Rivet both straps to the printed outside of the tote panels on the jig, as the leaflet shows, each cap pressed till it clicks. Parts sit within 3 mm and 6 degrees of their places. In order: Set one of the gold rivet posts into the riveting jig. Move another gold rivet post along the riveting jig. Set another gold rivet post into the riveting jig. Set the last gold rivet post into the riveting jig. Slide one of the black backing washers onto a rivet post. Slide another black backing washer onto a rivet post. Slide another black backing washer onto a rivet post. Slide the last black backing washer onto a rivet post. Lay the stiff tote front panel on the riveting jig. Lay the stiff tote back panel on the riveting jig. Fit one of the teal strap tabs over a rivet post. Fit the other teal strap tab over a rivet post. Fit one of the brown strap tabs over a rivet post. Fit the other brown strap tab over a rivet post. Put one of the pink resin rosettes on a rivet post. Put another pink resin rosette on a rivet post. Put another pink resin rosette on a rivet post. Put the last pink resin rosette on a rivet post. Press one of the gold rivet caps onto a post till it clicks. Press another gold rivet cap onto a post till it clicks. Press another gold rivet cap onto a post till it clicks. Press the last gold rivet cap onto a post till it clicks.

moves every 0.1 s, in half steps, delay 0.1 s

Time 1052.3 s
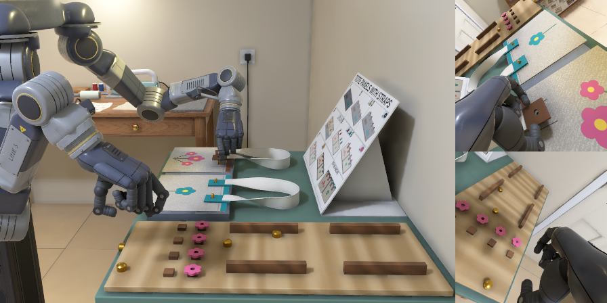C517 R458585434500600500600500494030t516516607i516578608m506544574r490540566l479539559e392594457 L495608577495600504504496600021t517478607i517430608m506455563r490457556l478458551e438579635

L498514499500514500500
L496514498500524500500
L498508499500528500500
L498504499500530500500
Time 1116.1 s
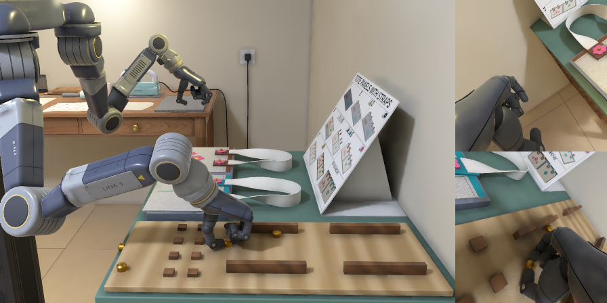C517 R498614461500600500589500546005t518532606i518560608m506544568r490540561l479540555e407592458 L471585653501600500400501506030t516484607i516422608m506456574r490460566l479461560e396591643

Rm500500497r500501497l500501498
hold
Rm500500497l500501498
R499500497
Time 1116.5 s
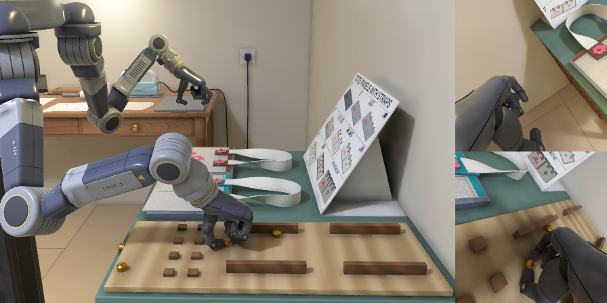C517 R498614461500600500589500546005t518532606i518560608m507544565r490541557l478541552e407592458 L471585653501600500400501506030t516484607i516422608m506456574r490460566l479461560e396591643

Rm500501498r500501499l500501499
hold
hold
R498478504r499502499
R498454513
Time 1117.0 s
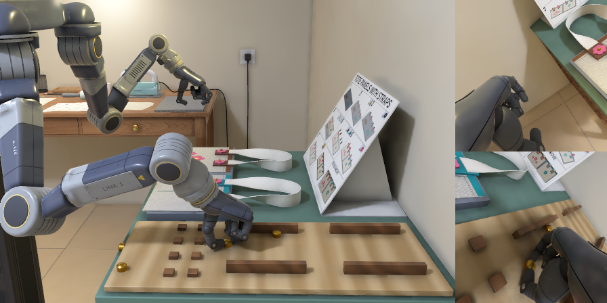C517 R498614461500600500589500546005t518532606i518560608m506545562r490541556l478542551e407592458 L471585653501600500400501506030t516484607i516422608m506456574r490460566l479461560e396591643

R498448544
R498456575
R497472595e514502512
R499486600e513504515
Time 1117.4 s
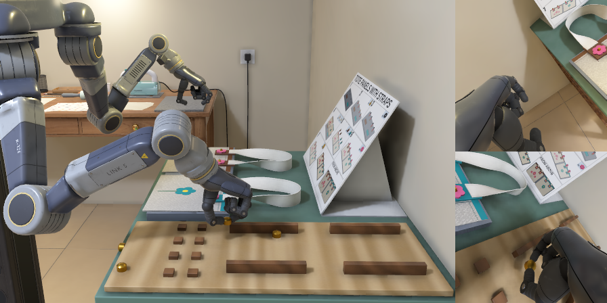C517 R498605470500600500589500546005t518532606i518560608m506545562r490543556l478542551e410591458 L471585653500600500400500506030t516484607i516422608m506456574r490460566l479461560e396591643

R499494600
R498498602
R498500602
R497498601
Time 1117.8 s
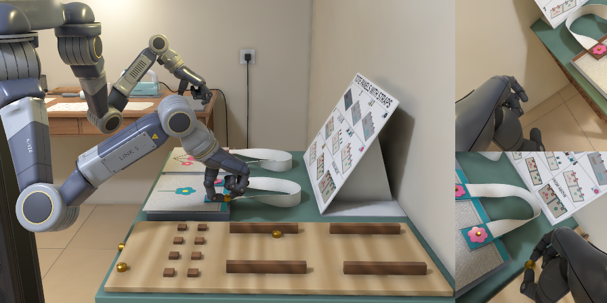C517 R498603493500600500589500546005t518532606i518560608m506545562r490543556l478542551e413593463 L471585653500600500400500506030t516484607i516422608m506456574r490460566l479461560e396591643

R497498601
R499500600
R499500600e538490521
R497500599e542486523
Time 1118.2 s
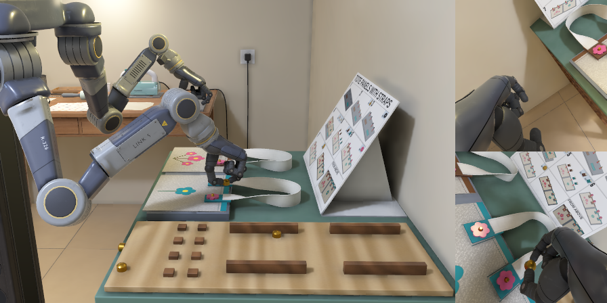C517 R498603516500600500589500546005t518532606i518560608m506545562r490543556l478542551e419593469 L471585653500600500400500506030t516484607i516422608m506456574r490460566l479461560e396591643

R497498599e543486530
R497498601e547484537
R497498599
R499498600
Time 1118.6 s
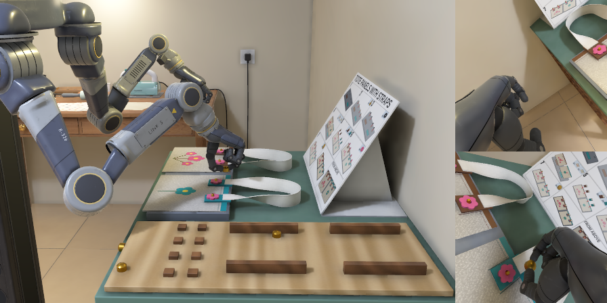C517 R498603539500600500589500546005t518532606i518560608m506545562r490543556l478542551e429589475 L471585653500600500400500506030t516484607i516422608m506456574r490460566l479461560e396591643

R499498600
R497498599
R497498599
R497500599e536468563
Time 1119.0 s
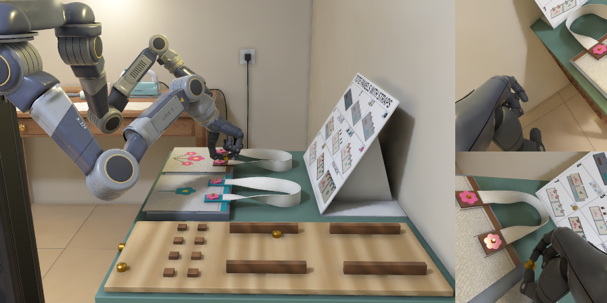C517 R498603559500600499589500546005t518532606i518560608m506545562r490543556l478542551e439584487 L471585653500600500400500506030t516484607i516422608m506456574r490460566l479461560e396591643

R497500599e534464566
R497498599
R498500597
R497504592
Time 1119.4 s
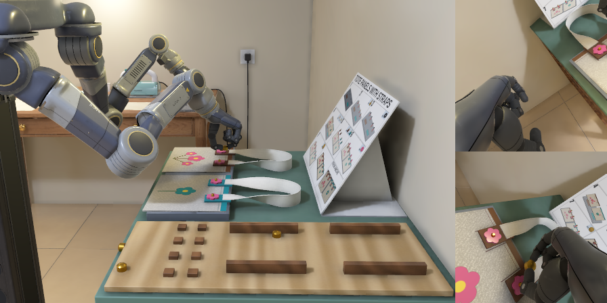C517 R497603585500600499589500546005t518532606i518560608m506545562r490543556l478542551e446577503 L471586653500600500400500506030t516484607i516422608m506456574r490460566l479461560e396591643

R496514565
R499518538
R500512513
hold
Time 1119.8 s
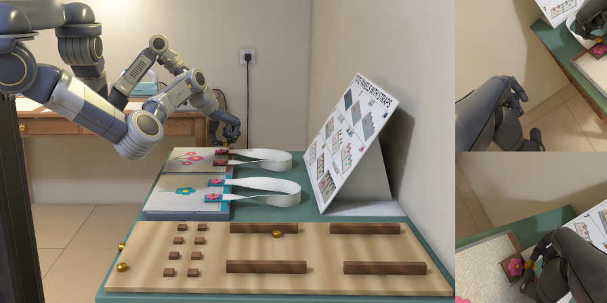C517 R497606601500600500589500546005t518532606i518560608m506545562r490543556l478542551e447572516 L471585653501600500400501506030t516484607i516422608m506456574r490460566l479461560e396591643

hold
hold
hold
R498498499
R492502503
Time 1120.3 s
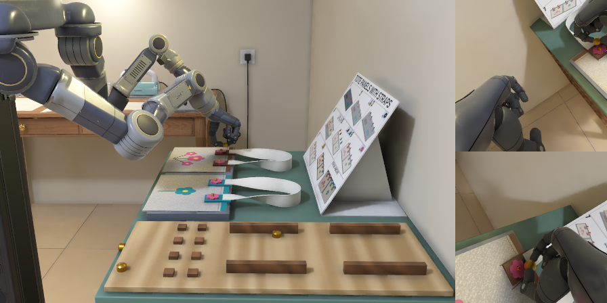C517 R497606601500600500589500546005t518532606i518560608m506545562r490543556l478542551e447572516 L471585653501600500400501506030t516484607i516422608m506456574r490460566l479461560e396591643

R483506507
R481508506
R489506504
R496506500
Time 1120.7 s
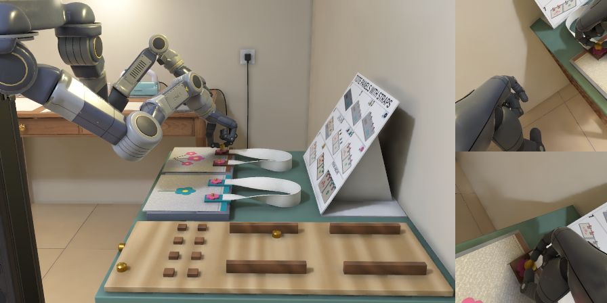C517 R495608602500600500589500546005t518532606i518560608m506545562r490543556l478542551e446573516 L471585653501600500400501506030t516484607i516422608m506456574r490460566l479461560e396591643

R499506497
R499506497
R499506497
Rt500503499i501496498
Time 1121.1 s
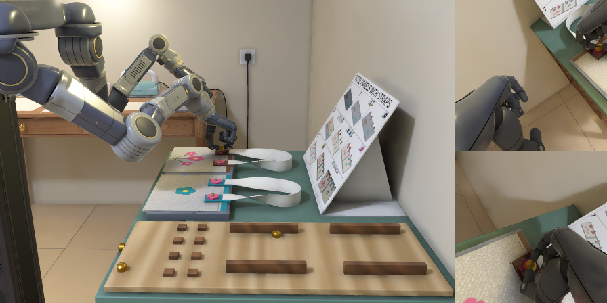C517 R495610602500600500589500546005t518532606i518560608m506545562r490543556l478542551e446574516 L471585653500600500400500506030t516484607i516422608m506456574r490460566l479461560e396591643

Rt500500501i500499500
Rt500498500i500501500
Rt500497501i500503500
Rt500496500i500504499
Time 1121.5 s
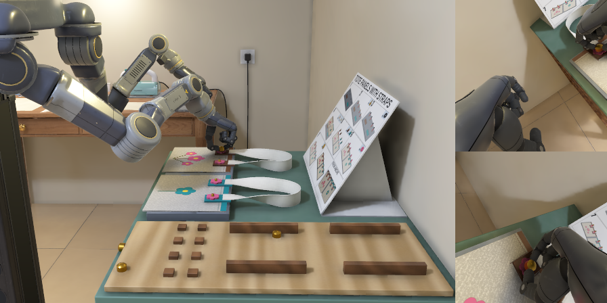C517 R495610602500600500589500546008t518531607i518561609m506545562r490543556l478542551e445574516 L471585653501600500400501506030t516484607i516422608m506456574r490460566l479461560e396591643

Rt499493499i499508499m500499503r500499502l500499501
Rt499496499m500499507r501497503l501497503
Ri499504500m500498507r500498506l500499504
Rm500500506r500499504l500499503
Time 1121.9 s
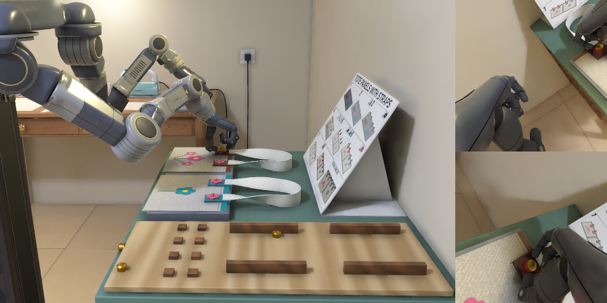C517 R495610602500600500589500546017t517525606i517569608m507543567r490541558l478540553e445574516 L471585653500600500400500506030t516484607i516422608m506456574r490460566l479461560e396591643

Rm500500505l500501504
Rr500500502
Rr500500502
Rm500500501r500500502l500500501
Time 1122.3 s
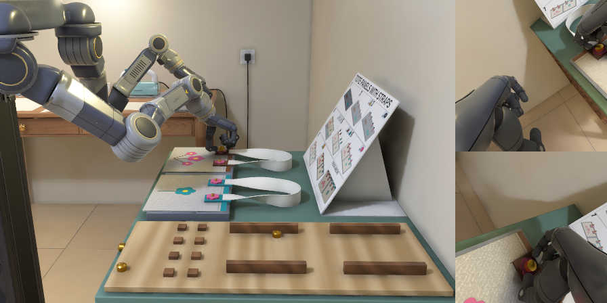C517 R495610602500600500589500546017t517525606i517569608m506543573r490540563l478540557e445574516 L471585653500600500400501506030t516484607i516422608m506456574r490460566l479461560e396591643

Rr500500502
Rr500500502
Rr500500502l501500501
hold
Rl501499501
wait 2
R499484497
R499470497t501504500i501496500
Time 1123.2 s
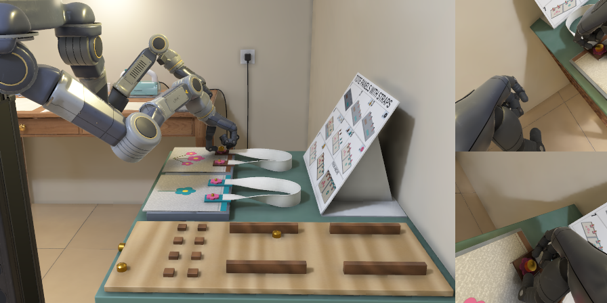C517 R495610602500600500589500546017t517525606i517569608m506543574r490540566l479539559e445574516 L471585653500600500400500506030t516484607i516422608m506456574r490460566l479461560e396591643

R498478499t501505500i501495500
R498492499i501495500
Ri500495500
Rt500501500i500495500
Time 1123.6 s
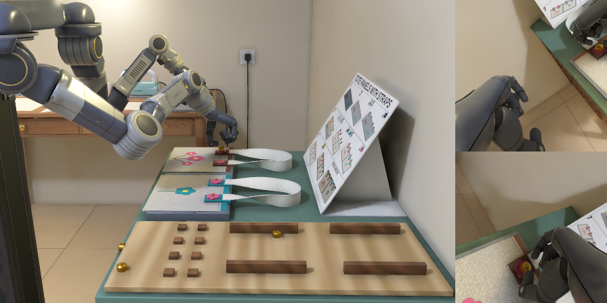C517 R495606602500600500589500546010t518529606i518565608m506543574r490540566l479539559e446573517 L471585653501600500400501506030t516484607i516422608m506456574r490460566l479461560e396591643

Rt500502500i501495500
Rt500503500i501495500
Rt500504500i501495500
Ri500495500
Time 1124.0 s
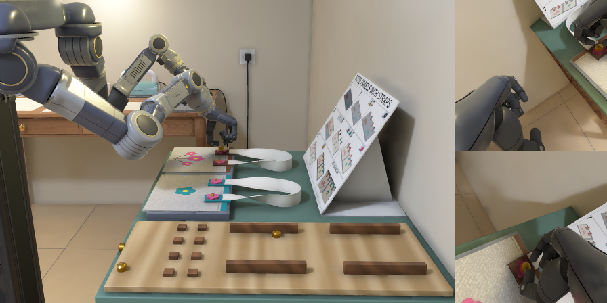C517 R495606602500600500589500546005t518532606i519559608m507543574r490540566l479539559e446573517 L471585653500600500400500506030t516484607i516422608m506456574r490460566l479461560e396591643

Rt500503500i500495500
Rt500503500i500495500
Rt500503500
Rt500504500
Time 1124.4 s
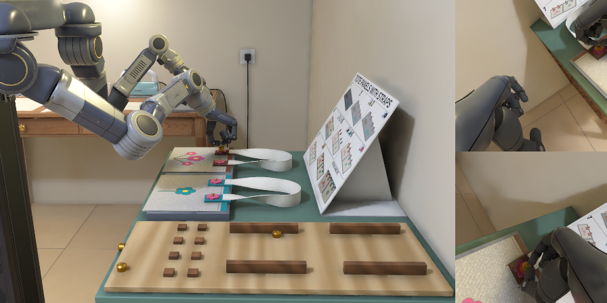C517 R495606602500600500589500546000t518536607i519553608m507543574r490540566l479539559e446573517 L471585653500600500400500506030t516484607i516422608m506456574r490460566l479461560e396591643

R498504499
R498510499t500504500
R497512496t500505499
R497516496t500504497i501495497
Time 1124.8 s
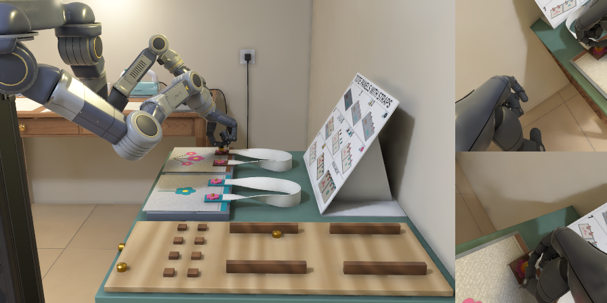C517 R495607603500600500589500546000t518539607i519551608m507543574r490540566l479539559e446573517 L471585653501600500400501506030t516484607i516422608m506456574r490460566l479461560e396591643

R497520496t501510494i502489493m500500497r500500497l500500498
R497524496t502515490i503484489
R497524496i503485490m500500497r500500497l501500497e501500498
Rt503516491m500500497r500500497
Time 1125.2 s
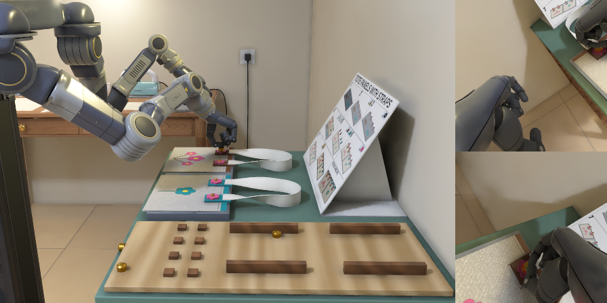C517 R495608603501600501589499546000t517540605i520550606m507543572r490540564l479539558e446573517 L471585653501600500400501506030t516484607i516422608m506456574r490460566l479461560e396591643

R497522496m500500497l501501498
Rm500500497r500500497l500500498
Rm500500497l500500498
Rm500500497r500501497l500500498
